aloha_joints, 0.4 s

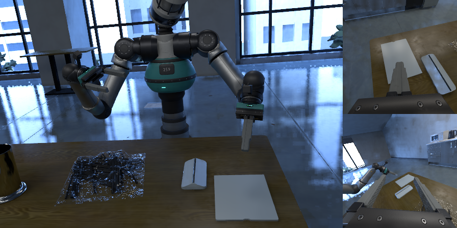R joints 16 24 21 124 -86 80 -11, 401 -137 302, 49 86 -10, 80 -49 -35, 80. L joints 25 33 -1 99 -137 77 -4, 544 279 112, 68 -20 -70, -23 -97 6, 0. Torso joints 169. Camera 1384 190 514, -94 -14 -32, -11 99 -9
[0.432, 0.568, -0.012, 1.733, -2.395, 1.349, -0.070, 0.00, 0.275, 0.426, 0.370, 2.171, -1.503, 1.402, -0.187, 1.00, 0.169]

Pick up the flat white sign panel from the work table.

[0.688, 0.441, -0.229, 1.288, -2.488, 1.308, -0.130, 0.00, 0.275, 0.426, 0.370, 2.169, -1.501, 1.402, -0.188, 1.00, 0.169]
